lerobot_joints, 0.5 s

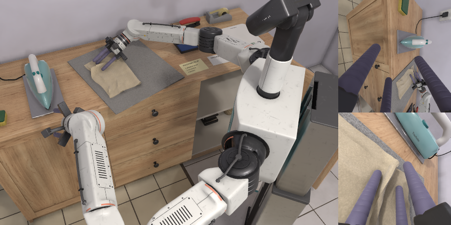R joints 65 44 115 50 -30 -65 30, 846 -301 835, 48 75 -45, 24 38 89, 53. L joints 80 63 105 117 44 61 110, 699 182 978, 72 -34 -61, 55 -26 79, 81. Torso joints 646. Camera 101 748 1855, 22 -63 -74, -94 -35 2
{"right_j1.pos": 65.2, "right_j2.pos": 43.7, "right_j3.pos": 115.3, "right_j4.pos": 50.2, "right_j5.pos": -29.7, "right_j6.pos": -65.0, "right_j7.pos": 30.0, "right_grip.pos": 46, "left_j1.pos": 79.9, "left_j2.pos": 62.8, "left_j3.pos": 105.2, "left_j4.pos": 117.1, "left_j5.pos": 43.7, "left_j6.pos": 61.3, "left_j7.pos": 109.9, "left_grip.pos": 70, "t1.pos": 646.0}

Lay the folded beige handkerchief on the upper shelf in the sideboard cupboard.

{"right_j1.pos": 64.8, "right_j2.pos": 43.5, "right_j3.pos": 115.2, "right_j4.pos": 49.6, "right_j5.pos": -29.4, "right_j6.pos": -65.2, "right_j7.pos": 29.5, "right_grip.pos": 29, "left_j1.pos": 80.0, "left_j2.pos": 62.7, "left_j3.pos": 105.2, "left_j4.pos": 117.0, "left_j5.pos": 43.7, "left_j6.pos": 61.4, "left_j7.pos": 109.9, "left_grip.pos": 70, "t1.pos": 645.8}
